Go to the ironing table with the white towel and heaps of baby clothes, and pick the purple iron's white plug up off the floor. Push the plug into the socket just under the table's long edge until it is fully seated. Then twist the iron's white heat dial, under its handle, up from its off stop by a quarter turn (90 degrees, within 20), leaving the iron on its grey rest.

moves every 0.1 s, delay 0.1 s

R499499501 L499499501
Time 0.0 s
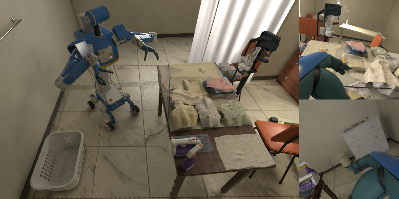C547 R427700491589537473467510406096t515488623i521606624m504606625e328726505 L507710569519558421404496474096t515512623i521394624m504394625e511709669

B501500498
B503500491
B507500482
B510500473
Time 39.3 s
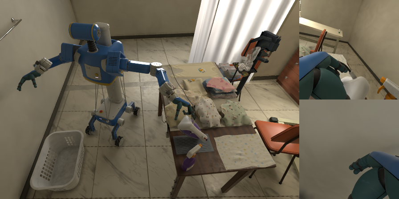C547 R286704469513537408401510490096t515488623i521606624m504606625e256731565 L558707404505549413400498494071t515512623i515396624m506456574e516704524

Li507493498
Lt500498501i505499500
L498501503t500494502i501507503m500500499
L498510503t500499500i500503501m500501500
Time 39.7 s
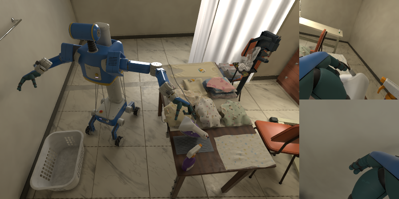C547 R286704469513537408401510490096t515488623i521606624m504606625e256731565 L558707404505549413400498494073t515512623i515392623m506456574e516704524

L498521504t500495501i500508502m500501500
L498526504t500496501i503506502m500500501
L500535505500500498500t500482503i502518503m500499498e501512504
L503538503t500493500i500504499m500499500e500512504
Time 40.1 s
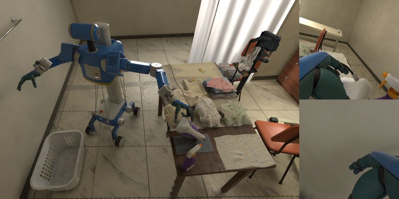C547 R286705470514537408401510490096t515488623i521606624m504606625e256731565 L556714404505548412400500494062t516507624i515404626m506457574e516708525

L504536500t499492499i499504498e499512500
L504533497t500501500i500496499m500501500e498512497
L504529495t500486500i500511500m500500497e498509493
L506529494501499500500t499487500i500507500e498507490
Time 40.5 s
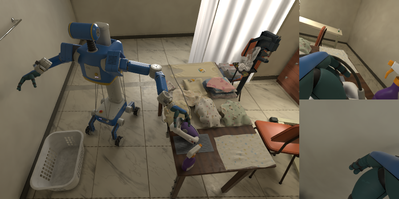C547 R285705470514537408401511490096t515488623i521606624m504606625e256731565 L556728403506547412400502495053t517502625i516412626m506457574e515713525

L507529494t497490500i500502499m500500497
L509531495t494487499i500501499m500500499
L509525496t496486499i500503499
L505516497t499489499i500506499
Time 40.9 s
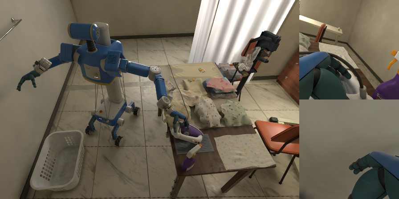C547 R286705469514537408401511490096t515488623i521606624m504606625e256731564 L557738399506547412400502494040t517492625i516419626m506456570e514717521

L504510501t499488499i500508499
Lt497496500i499497500m500500503
Lt497496500i499494500m500501504
Lt496495500i499492501m500501505
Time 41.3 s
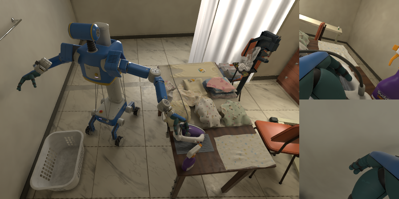C547 R285705470514537408401511490096t515488623i521606624m504606625e256731564 L556740398506547412400502494035t517490624i516425625m506456571e514718520

Li500495500m500500504
Lt497494500i500497500
Lt497493500
Lt497493500
Lt497492500i499501501
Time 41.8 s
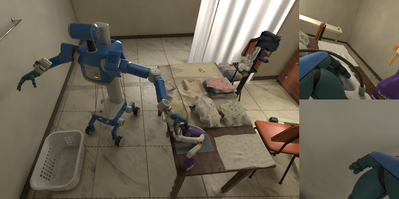C547 R285705470514537408401511490096t515488623i521606624m504606625e256731565 L556740398506547412400503494039t516490625i515416625m506456575e514718520

Li499501500
Lt497492499i500502500m499500500
Lt497492499i500502500
Lt497491499
Li500501500
L504504504t497491499i500501500m500501500
L503502506m500501499
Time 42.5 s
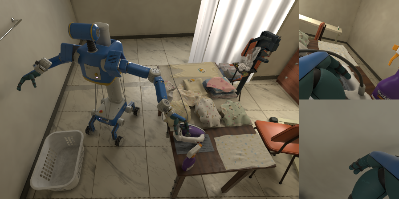C547 R285705470514537408401511490096t515488623i521606624m504606625e256731564 L556740398506547412400502494036t515489625i515419626m505456575e514718520

L502499508t497491499i500501500
L501496511t498491499m501501499
L499495513m501501499
L498494515t500493499
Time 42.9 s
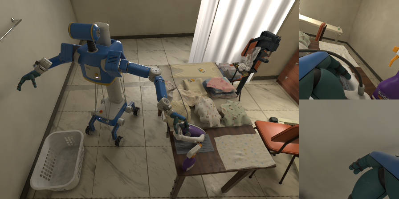C547 R286705469514537408401510490096t515488623i521606624m504606625e256731564 L556738400506548412400502494031t513484624i515420626m506457574e515717523

L496494517e503496515
L493494518t501497500m500499500
L490495518t501499500i500500499
L488495519t502503500
